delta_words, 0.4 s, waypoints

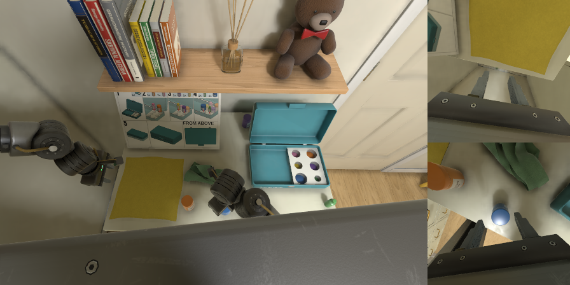R 37 737 167, 0 100 0, 72 0 70, 66. L -387 703 268, -6 99 16, -6 16 -99, 42. Base. Head -6 60. Camera 1619, 0 87 50, 100 0 0

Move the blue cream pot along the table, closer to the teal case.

R right 5 down 36 near 3 L right 0 B500500500
